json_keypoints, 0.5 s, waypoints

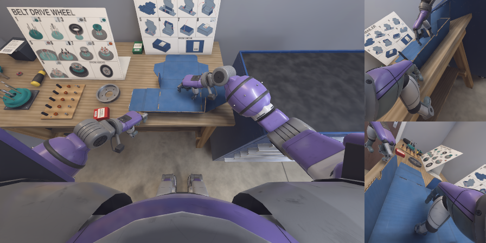R 467 -22 25, 9 17 -98, 42 89 19, 40, tips 17 8 124, 15 84 126, 6 43 74, -10 40 66. L 291 194 3, 6 -3 -100, -86 51 -7, 29, tips 16 -17 107, 16 -78 108, 6 -44 74, -10 -40 66. Base. Head 0 66. Camera 81 0 536, 41 0 -91, 0 -100 0
{"right": {"points": [456.0, -41.9, 142.6, 454.1, -48.3, 19.0, 479.6, 5.1, 30.6], "thumb": [16.7, 8.3, 124.3], "index": [15.1, 84.0, 125.5], "middle": [6.1, 43.3, 74.2], "ring": [-9.7, 40.2, 65.7]}, "left": {"points": [283.7, 198.1, 122.6, 269.8, 206.7, 1.3, 311.8, 181.5, 4.6], "thumb": [15.7, -16.5, 106.7], "index": [16.1, -77.6, 107.5], "middle": [6.3, -43.5, 74.4], "ring": [-9.9, -40.2, 66.2]}, "base": [0.0, 0.0, 0.000], "head": [-0.001, 1.149]}

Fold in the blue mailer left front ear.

{"right": {"points": [452.5, -43.3, 129.0, 451.4, -47.4, 5.4, 476.5, 5.5, 18.0], "thumb": [13.7, 9.3, 124.8], "index": [14.9, 83.9, 125.5], "middle": [6.1, 43.3, 74.8], "ring": [-9.9, 39.5, 66.1]}, "left": {"points": [287.7, 198.1, 124.7, 274.0, 206.6, 3.3, 315.7, 181.6, 6.6], "thumb": [15.7, -16.3, 106.6], "index": [16.1, -77.7, 107.5], "middle": [6.2, -43.1, 74.3], "ring": [-9.9, -40.2, 66.1]}, "base": [-0.1, 0.2, 0.000]}
